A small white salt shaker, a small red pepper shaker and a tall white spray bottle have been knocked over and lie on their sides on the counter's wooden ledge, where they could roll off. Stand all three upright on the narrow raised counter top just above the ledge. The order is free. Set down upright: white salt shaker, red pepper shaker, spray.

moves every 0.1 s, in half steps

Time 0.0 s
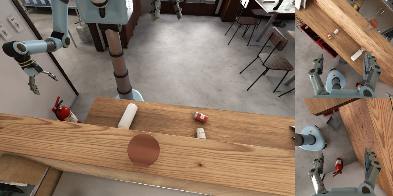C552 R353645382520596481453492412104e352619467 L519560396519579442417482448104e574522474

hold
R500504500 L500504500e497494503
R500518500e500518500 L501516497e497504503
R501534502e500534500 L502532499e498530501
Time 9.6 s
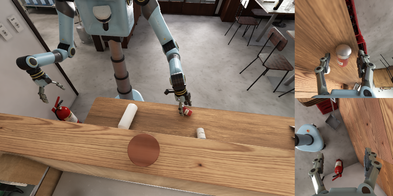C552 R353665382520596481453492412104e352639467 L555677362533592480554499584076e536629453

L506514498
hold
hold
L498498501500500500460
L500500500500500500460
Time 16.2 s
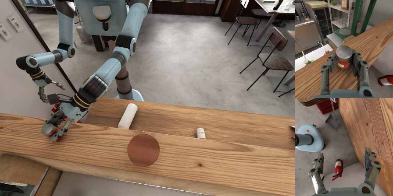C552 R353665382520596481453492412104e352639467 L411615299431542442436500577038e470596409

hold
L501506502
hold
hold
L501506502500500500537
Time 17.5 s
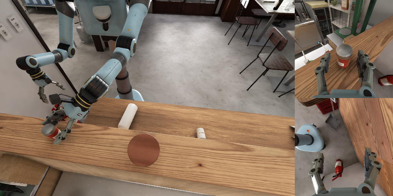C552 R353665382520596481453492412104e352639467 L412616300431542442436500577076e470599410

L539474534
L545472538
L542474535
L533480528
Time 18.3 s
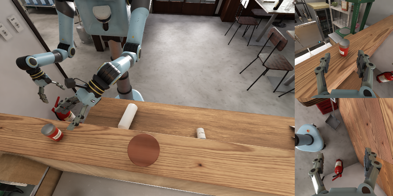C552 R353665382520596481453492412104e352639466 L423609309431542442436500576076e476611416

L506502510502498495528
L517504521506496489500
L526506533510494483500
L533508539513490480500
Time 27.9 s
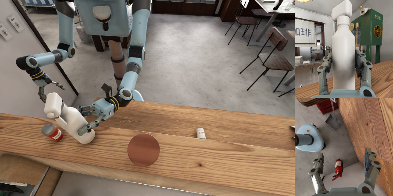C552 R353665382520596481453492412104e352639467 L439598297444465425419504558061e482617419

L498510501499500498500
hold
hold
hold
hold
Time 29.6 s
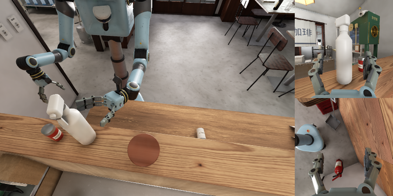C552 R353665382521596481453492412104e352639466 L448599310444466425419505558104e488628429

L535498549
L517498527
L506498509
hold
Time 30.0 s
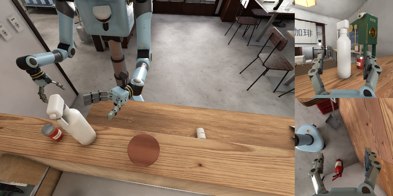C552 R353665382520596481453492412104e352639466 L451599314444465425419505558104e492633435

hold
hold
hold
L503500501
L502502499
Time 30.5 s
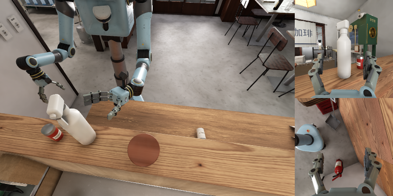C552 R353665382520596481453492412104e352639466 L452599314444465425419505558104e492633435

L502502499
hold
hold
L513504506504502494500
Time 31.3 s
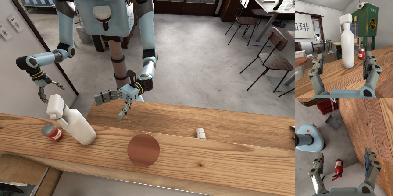C552 R353665382521596481453492412104e352639467 L461603317438482424422510562104e502633437

L565520517526500473472
L565516517526496474500
L566516514528492474500
L565514513529490475500
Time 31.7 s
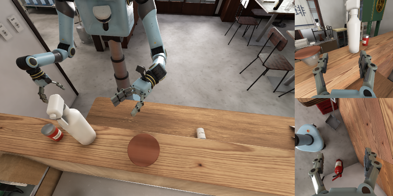C552 R353665382521596481453492412104e352639467 L476608320440511421422513561078e516631439

L568510507530488477500
L571508504529486480500
L572508503529484482500
L574506503530482484500
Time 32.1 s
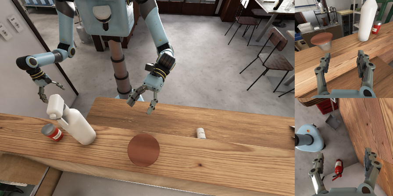C552 R353665382520596481453492412104e352639467 L491610321452536420417512555076e526626438

L577504499530480484500
L583504497531478486500
L587502496529478486500
L591500496530478488500
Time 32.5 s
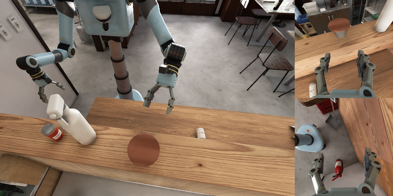C552 R353665382520596481453492412104e352639467 L509611321470557424410510543076e532618434

L595502496532478489500
L601500499532478489500
L605498499530478490500
L610498501531478492500
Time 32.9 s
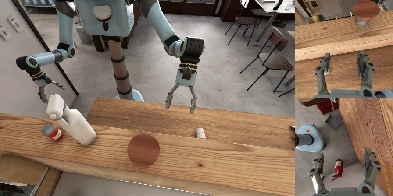C552 R353665382520596481453492412104e352639467 L531610320486575435405508530076e535608427

L613498502529478493500
L613496507526478496500
L610496510525478499500
L601496511522480500500
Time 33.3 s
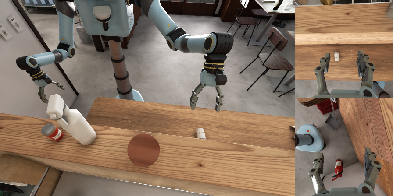C552 R353665382520596481453492412104e352639467 L556610322496587450401505516076e537595420

L586498511515484500500
L565498511511488500500
L547498509506490500500
L526498505
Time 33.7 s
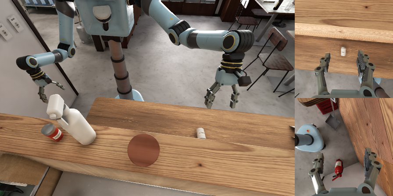C552 R353665382520596481453492412104e352639467 L569610324500590456400503507076e538585417

L507500501500498500500
hold
hold
hold
hold
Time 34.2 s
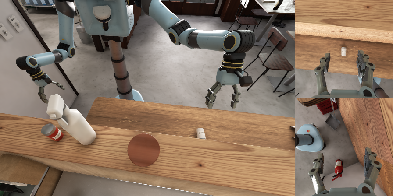C552 R353665382520596481453492412104e352639467 L569610324500590456400503507076e539585417

L500498500
L497498499
hold
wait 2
R501502502 L501502502
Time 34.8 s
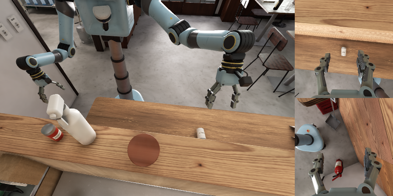C552 R353665382520596481453492412104e352639467 L569610323500590456400503507076e538585417

R501510502e500510500 L501508502e500508500
R501520502e500522500 L500518500e499520498
R500530500e500534500 L500530500e499532498
R500538500e500540500 L500540500e500540500
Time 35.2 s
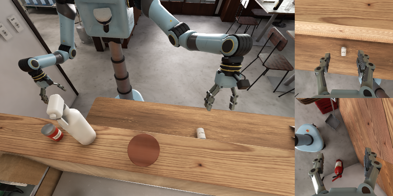C552 R353669382520596481453492412104e352643467 L569614323500590456400503507076e538589417

R498548501e501544502 L501548502e501546502
R499554503e501544504 L501552502e501550502
R501548502e501544502 L500548500e500546500
R500542500e500542500 L498542501e500544500
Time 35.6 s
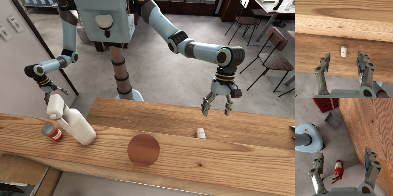C552 R353680382520596481453493412104e352652467 L569625323500590456400503507076e539599417

R500540500e499542498 L498540501e500542500
R498542501e500542500 L501542502e500544500
R500538500e499542498 L501540502e499542498
R500540500e500542500 L501540502e500542500
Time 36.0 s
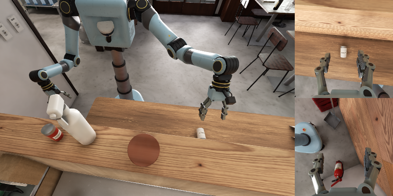C552 R353689382520596481453492412104e352661467 L569634324500590457400503507076e539608417

R501540502e500542500 L500538500e499542498
R501542502e500544500 L500540500e499544498
R500542500e499544498 L500542500e499546498
R498542501e499544498 L501544502e502546499
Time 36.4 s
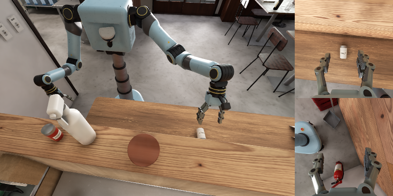C552 R353698382520596481453492412104e352671467 L569643323500590456400503507076e539618417

R499538503e497542499 L501540502e502544499
R501538502e499542498 L499538503e501542497
R500540500e499542498 L498538501e501544497
R500542500e499544498 L500542500e501544497
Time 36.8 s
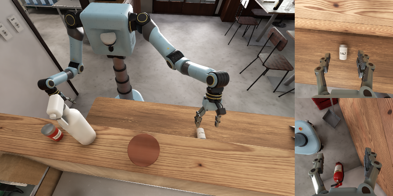C552 R353707382520596481453492412104e351680467 L569651323500590456400503507076e539627417

R500542500e499544498 L501542502e502546499
R500542500e499544498 L501540502e502546499
R499538503e497544499 L501538502e501544497
R499532503e497542497 L500532500e501542497
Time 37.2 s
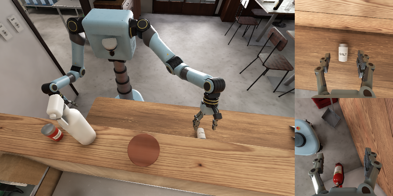C552 R353716382520596481453492412104e351689467 L569660323500590456400503507076e540637417

R500522500e498536494 L498522501e500534496
R499510498e499520496
R500502500
hold
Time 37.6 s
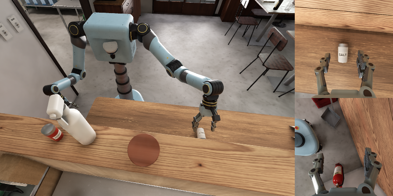C552 R353718382520596481453492412104e351694466 L569663323500590456400503507076e540641416

R501502502
hold
hold
L501522491502500499500
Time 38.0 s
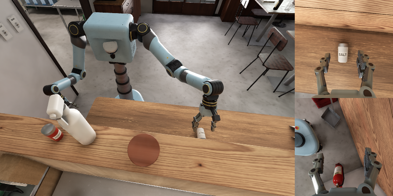C552 R353719382520596481453492412104e351694466 L569663323500590456400503507076e540641416

L503542480504500499500
L501554471506500498500
L501552471504498499500
L500540478502498499500
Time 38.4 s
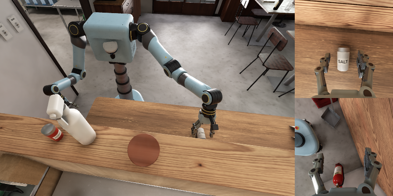C552 R353719382520596481453492412104e351694466 L569674318500591460400503507076e535637412

L499528487
L500514494
hold
hold
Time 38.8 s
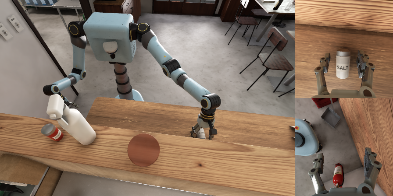C552 R353719382520596481453492412104e351694466 L569678316501592460400504506076e534635410

L501498502500500500460
L501500502500500500460
L500500500500500500462
hold
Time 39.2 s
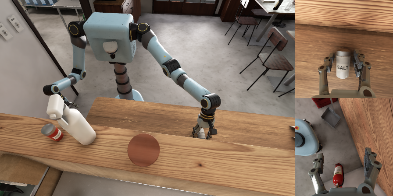C552 R353719382520596481453492412104e351694466 L569678316501592460400504506048e534635410

L500498500
hold
hold
hold
L501478502
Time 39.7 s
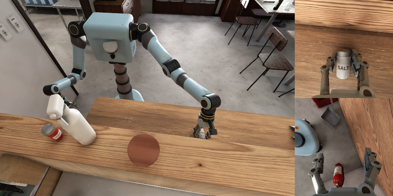C552 R353719382520596481453492412104e351694466 L569678316501592460400504506040e534635410

L500456500
L500432500497500499500
L498420501
L499410503498500501500
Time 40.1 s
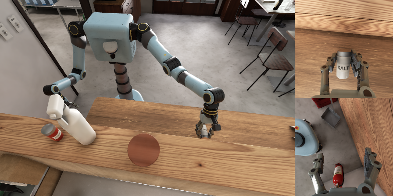C552 R353719382520596481453492412104e351694466 L569665316501591459400504506040e534631409

L498404501494502502500
L495402498483506500500
L491402495472510500500
L488404496465510499500
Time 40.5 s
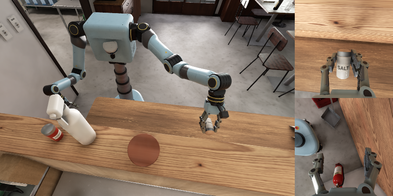C552 R353719382520596481453492412104e351694466 L568645316499586449401505510040e536628410

L483406496462510498500
L483418494462508498500
L486432491461510499500
L487444488461512500500
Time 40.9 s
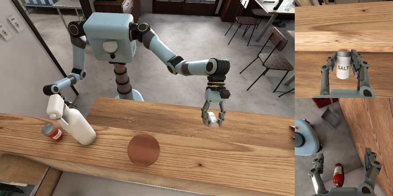C552 R353719382520596481453492412104e351694466 L565627314497569427402510514040e542634415

L488450487461512500500
L486454486462512502500
L484456487460512503500
L483456485460512503500
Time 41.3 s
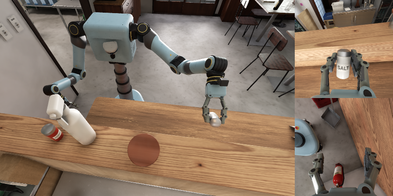C552 R353719382520596481453492412104e351694466 L562617311489546412403514519040e547639421

L483456483463512504500
L481456480464512506500
L480458476462510507500
L478464472460508507500
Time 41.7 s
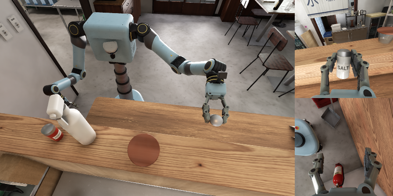C552 R353719382520596481453492412104e351694466 L557608306480520404404516523040e549641424

L477466470461506509500
L477470468463506510500
L477474468463504510500
L480482465463500515500
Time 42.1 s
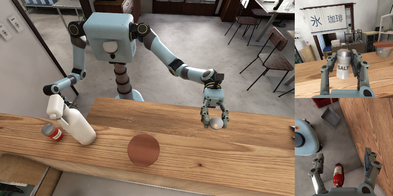C552 R353719382520596481453492412104e351694466 L552602299475492404404516524040e544644421

L482490460467498520500
L483500457474496521500
L483508457478494522500
L486514465486494519500
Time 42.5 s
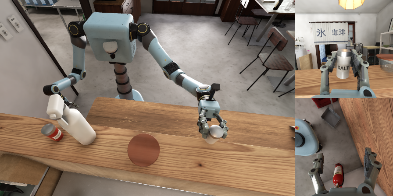C552 R353719382520596481453492412104e351694466 L549601290480468407402506519040e535645414

L490514474493496514500
L493508488496498506500
hold
hold
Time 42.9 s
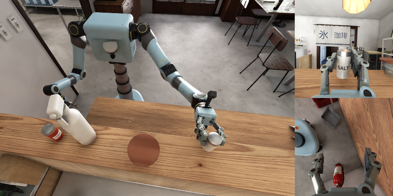C552 R353719382520596481453492412104e351694466 L548603287484463408401501517040e531645412

L501498502
L500500500501500502500
L500514496501500504500
L500530494504500505500
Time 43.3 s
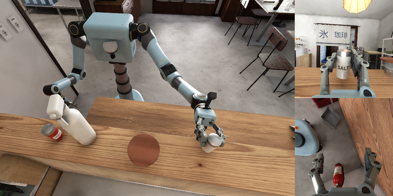C552 R353719382520596481453492412104e351694466 L548605286485464408401499517040e531645412

L500536494
L500530496503500503500
L501518497503500501500
L500510500
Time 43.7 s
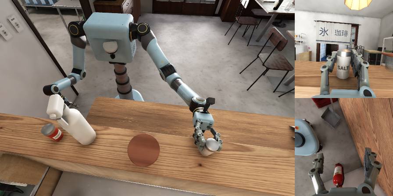C552 R353719382520596481453492412104e351694466 L548611285485466407401497517040e530646412

hold
hold
hold
L500502500500500500535
hold
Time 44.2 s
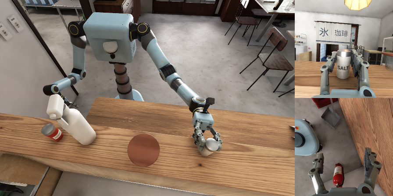C552 R353719382520596481453492412104e351694466 L548611285485465407401497517041e530647412

hold
L501500502
hold
hold
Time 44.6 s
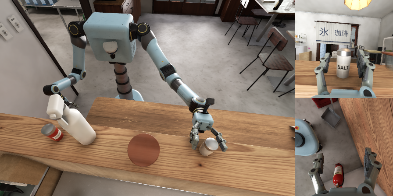C552 R353719382520596481453492412104e351694466 L548612285485465407401497517076e530647412

L502498510
L506496530
L512488551
L513476566
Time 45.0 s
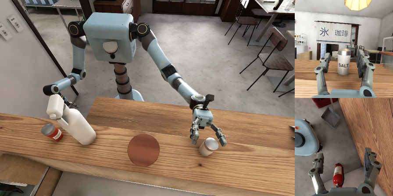C552 R353719382520596481453492412104e351694466 L549611291486466407401497517076e535652417

L510458574
L507436572
L507426560
L504430542
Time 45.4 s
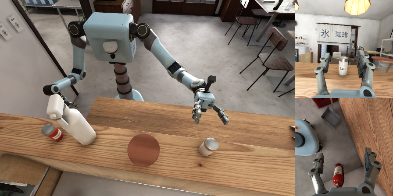C552 R353719382521596481453492412104e351694466 L551600305486466407401497516076e546654428

L503450523
L502474510
hold
hold
